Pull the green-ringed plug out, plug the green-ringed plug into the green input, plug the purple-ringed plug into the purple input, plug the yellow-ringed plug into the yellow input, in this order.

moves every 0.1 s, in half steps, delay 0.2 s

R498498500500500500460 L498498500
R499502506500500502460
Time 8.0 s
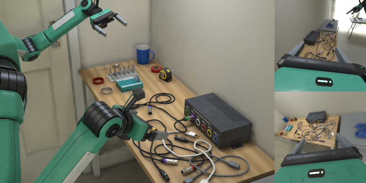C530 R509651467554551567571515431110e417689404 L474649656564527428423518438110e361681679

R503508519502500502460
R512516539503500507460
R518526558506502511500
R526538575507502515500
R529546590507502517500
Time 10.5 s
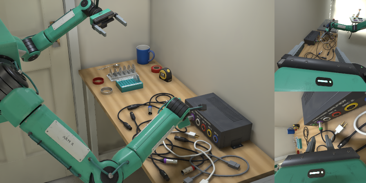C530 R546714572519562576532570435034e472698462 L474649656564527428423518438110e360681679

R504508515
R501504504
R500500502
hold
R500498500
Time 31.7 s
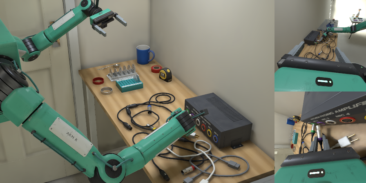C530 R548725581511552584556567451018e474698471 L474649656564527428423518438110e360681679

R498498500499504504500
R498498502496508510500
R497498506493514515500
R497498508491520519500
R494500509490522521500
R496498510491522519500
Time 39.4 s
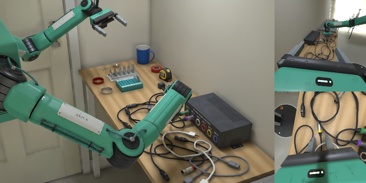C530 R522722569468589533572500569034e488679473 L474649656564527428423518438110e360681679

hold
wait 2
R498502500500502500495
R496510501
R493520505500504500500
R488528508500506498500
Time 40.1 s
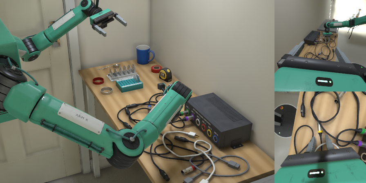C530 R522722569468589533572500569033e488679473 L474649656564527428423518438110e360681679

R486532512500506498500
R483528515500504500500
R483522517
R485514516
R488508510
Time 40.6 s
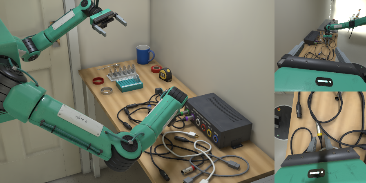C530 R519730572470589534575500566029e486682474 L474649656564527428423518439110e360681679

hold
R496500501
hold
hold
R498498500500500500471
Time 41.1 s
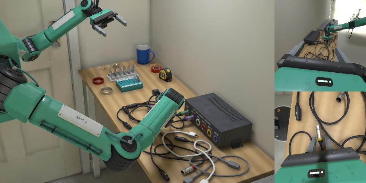C530 R517732574470589534575500566028e486684476 L474649656564527428423518439110e360681679

hold
hold
R498498498
hold
hold
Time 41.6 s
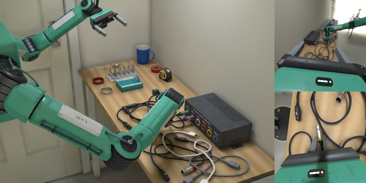C530 R517732574470589534575500566018e486684476 L474649656564527428423518438110e360681679

R496496497 L502508488505504495460
R494494497504500503500 L508524475512510488460
R490490496509498508500 L516544454524516478460
R487486496514498513500 L523562439532524469460
R478478500521502518500 L530580422539532460466
R472472509528506523500 L536592411544536455500
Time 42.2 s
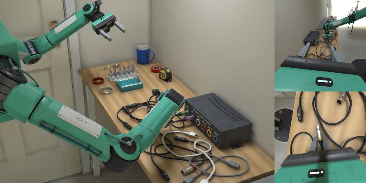C530 R516731574467587537575500567018e485684475 L476656650561529426421534449070e362684676

R468468521530510523500 L536596407545538451500
R465466528529512521500 L536598407543540449500
R466466535524516514500 L536598409541542450500
R469466539517520509500 L536596409539542450500
R473464538511524504500 L534590410535538451500
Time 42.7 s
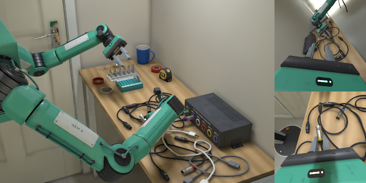C530 R508724579456568559579499561018e481690470 L486681627548535420437577496036e372695664

R478462533506524499500 L532582418529534458500
R486464522503522496500 L525558437519522471500
R489466516500520498500 L518538454511514482500
R494474511500514498500 L509522471508506491500
R495484507502508498500 L505512481505504495500
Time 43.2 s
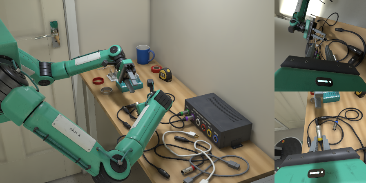C530 R503715587469563571590496543018e478693467 L495701606538540416472591530036e383701651

R497490504 L503508484
R498494500500502500500 L502506488
L501502492
L501500496
hold
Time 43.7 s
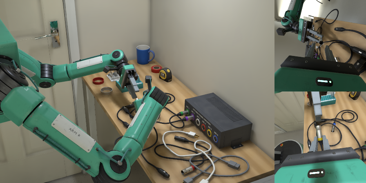C530 R503712588473563573592495538018e478693465 L497705602537541416476591534036e385703648

L498498498
hold
L498498500
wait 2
L498498500
hold
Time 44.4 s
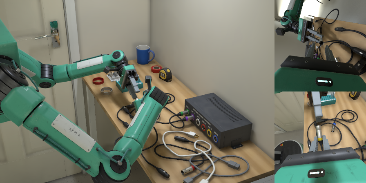C530 R503712588473563573592495538018e478692465 L497705601537541416476591534036e386703648

hold
L496496499
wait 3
L497502491
L499508484
L503514472
L506516466
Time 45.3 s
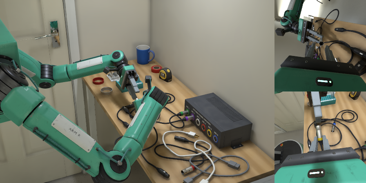C530 R503712588473563573592495538018e478692465 L497705600537541416476591534036e386703648

L508516465
L509514471
L506510477
L502506486
hold
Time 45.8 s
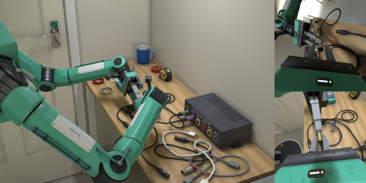C530 R503712588473563573592495538018e478692465 L499710592537541416476591534036e387705643

L498498498
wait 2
L498498502500500498464
hold
L498498500500500500500
hold
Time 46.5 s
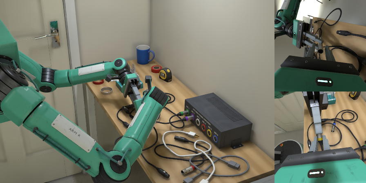C530 R503712588473563573592495538018e478692465 L500710591537541416476591534026e388705642

hold
hold
R498498502500500500515
hold
hold
hold
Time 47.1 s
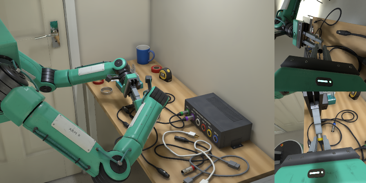C530 R503712588473563573592496538031e478692465 L500710591537541416476591534018e388705642

R498498500498500500500 L498498502503504494500
R496498499497498504500 L498498502507510483500
R496500501495496507500 L498498500514516468500
R498500502494494511500 L496498499520522453500
R498498502494494513500 L496498499524526445500
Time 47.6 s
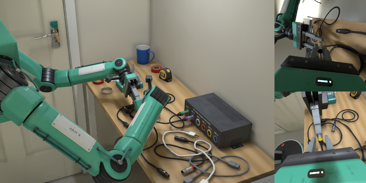C530 R502712588471563572592498539033e478692466 L500710591536541416485591538018e388705642

R498498500492492513500 L498498502526528444500
R496498499492492513500 L498498500526528444500
R496498501492492513500 L498498500526530444500
R496500499492494513500 L498498500526530444500
R496500499492494513500 L498496500526528444500
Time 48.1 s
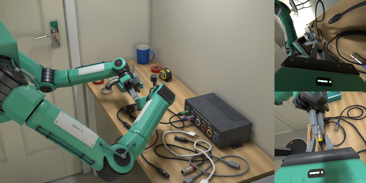C530 R502712588459564566589511544033e480691471 L500710591537541417539575554018e388705642

R496498501494494511500 L496498499523524449500
R496496501494494509500 L496498499517520460500
L498498502510514475500
R498500500498498502500
hold
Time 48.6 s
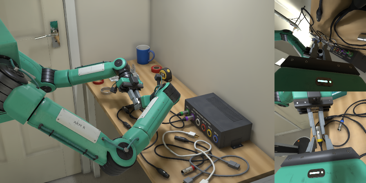C530 R502712589449563559585523548033e482689476 L500710591536541416576538552018e388705642

hold
R498496500
hold
hold
hold
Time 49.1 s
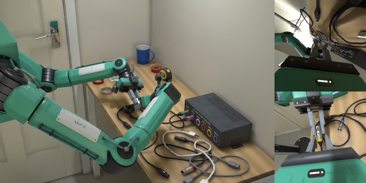C530 R502712589449563559584524548033e482689477 L500710591536541416578536551018e388705642

hold
R498498502500500500467
hold
hold
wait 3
L493494505500500498518
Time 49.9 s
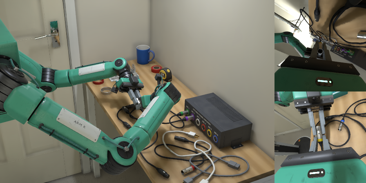C530 R502712589449563558584524549018e483689477 L500710591536541417578536552018e388705642

L490490512
L484482524
R500496498500502500500 L478474533e489488529
R505498495496506499500 L467460537
R512500488490512498500 L455446537
R526502478482522499500 L444434531
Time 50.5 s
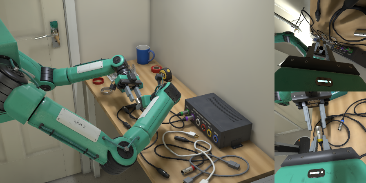C530 R502712589449563559584524548018e483689477 L497707595537541417578535552036e386704645

R540504466474532498500e508484479 L439426526
R552506458468544497500 L436422519
R561508452464552496500 L436420517
R566508448465556494500 L443428515
R566506446467558492500 L453440514
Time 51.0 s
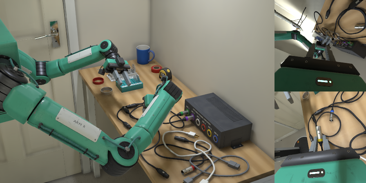C530 R511713582464574556593529522018e484685471 L483690603537541417578535552036e376701656

R566506446469560491500 L464456510
R566504446473562489500 L477470506
R568504447478564488500 L487484502
R568504445482564487500
R566502446487564483500
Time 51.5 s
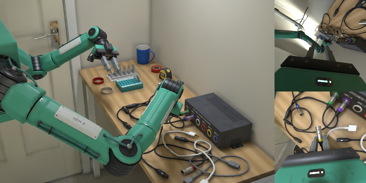C530 R528716568496590543590521463018e487678463 L472677607537541417578535552036e371698662

R566502446489564482500
R561508452491558482500
R555514461494550485500
R551524474496538487500
R547530488498526489500
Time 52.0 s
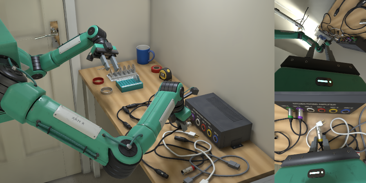C530 R546717554529593525557504418018e487676459 L472676607537541417578535552036e371698662

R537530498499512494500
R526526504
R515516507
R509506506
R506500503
